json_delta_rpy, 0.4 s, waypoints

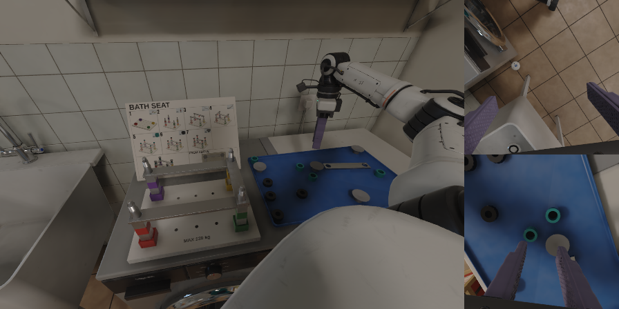R 298 -681 155, -10 4 -99, 38 -92 -8, 42. L 400 240 286, 0 0 -100, -48 88 0, 128. Base. Head -46 37. Camera 131 -62 521, 56 -57 -60, -72 -70 0

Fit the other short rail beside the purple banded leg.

{"right": {"position": {"x": -79.4, "y": -114.0, "z": -52.9}, "rotation": {"roll": -5.7, "pitch": 3.4, "yaw": 18.1}}, "left": {"position": {"x": 0.3, "y": 0.2, "z": -0.3}}}
